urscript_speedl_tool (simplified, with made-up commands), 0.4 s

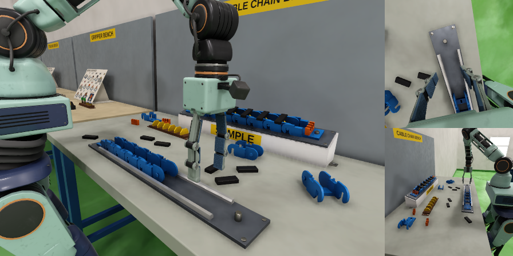R 36 197 423, 0 100 0, -70 0 -71, 69. Base. Camera 282, 1 26 97, 100 -2 0

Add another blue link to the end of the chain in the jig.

speedl(in_tool([0.000, 0.000, 0.000, 0.00, 0.00, 0.00]), a=5)
rq_move(127)
set_base([0.009, -0.131, 0.005])
